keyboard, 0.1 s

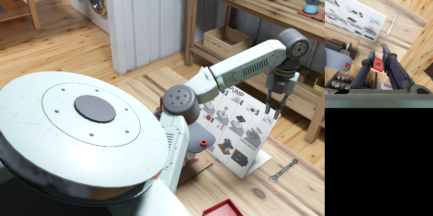R 373 667 812, 0 100 0, 87 0 -50, 20. Base. Camera 1008, 0 63 78, 100 0 0

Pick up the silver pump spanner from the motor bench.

> d1 f3 e2
